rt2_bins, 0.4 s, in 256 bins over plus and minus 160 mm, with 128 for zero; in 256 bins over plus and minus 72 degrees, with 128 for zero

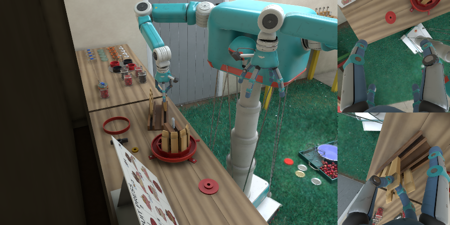R 294 -329 988, -10 -11 -99, 73 -69 0, 2, tips 0 -8 122, 86 0 116, 0 8 122, -87 0 116. L 399 242 1245, 1 1 -100, 0 -100 -1, 126, tips 0 73 123, 73 0 123, 0 -73 123, -73 0 123. Base. Camera 1166 615 1664, -58 -61 -53, -71 70 -3

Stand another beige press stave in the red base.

0 145 199 135 128 128 138 255 128 128 128 124 128 130 128 128 128 133 128 131 128 128 128 128 128 128 0 128 128 128 128 128 128 128 128 128 128 128 128 128 128 128
